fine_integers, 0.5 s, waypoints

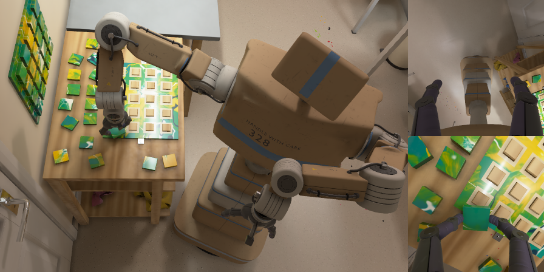R 143 -554 56, -12 -11 -99, -82 57 3, 45, tips 0 -31 146, 0 30 146. L 347 -2 295, 0 0 -100, 0 -100 0, 126, tips 0 75 146, 0 -74 147. Base. Camera 667 -162 1328, -45 -6 -89, -38 92 14
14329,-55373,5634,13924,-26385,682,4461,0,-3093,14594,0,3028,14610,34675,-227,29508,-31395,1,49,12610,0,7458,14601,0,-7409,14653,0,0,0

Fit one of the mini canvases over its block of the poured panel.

7523,-59080,5622,24166,-19610,353,3017,0,-1845,14297,0,1482,14212,34667,-238,29516,-31404,2,20,12610,0,7458,14600,0,-7409,14653,-1,-2,-4
